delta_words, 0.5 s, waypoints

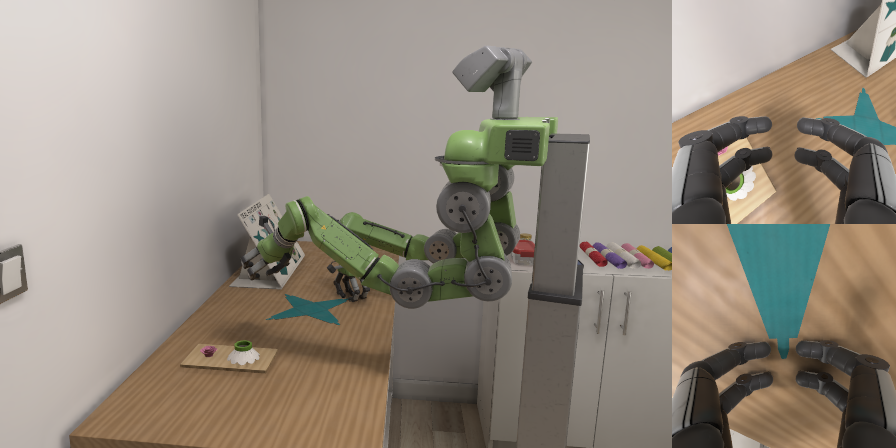R 53 659 1746, 2 100 1, -57 0 82, 24, tips 18 -20 130, 18 20 130, -18 20 131, -18 -20 131. L -208 454 1418, -51 71 49, 69 0 72, 24, tips 18 20 130, 18 -20 131, -18 -20 131, -18 20 131. Base. Camera 657, 0 22 97, 100 0 0

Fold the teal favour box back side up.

R down 4 close 5t500504501i500496501m500495500r500505500 L right 0 tipaway 0 open 1t500500500i500500500m500500500r500500500 B500500500
